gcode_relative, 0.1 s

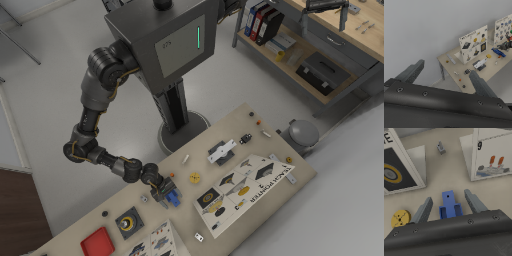R 483 -394 890, 67 -2 -75, -2 -100 0, 77. L 420 448 1351, 67 -52 -53, -70 -69 -20, 110. Base. Camera 579 -297 1837, -33 22 -92, 64 77 -4

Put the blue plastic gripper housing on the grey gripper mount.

T1 G91 G1 X-7.1 Y0.7 Z-0.1
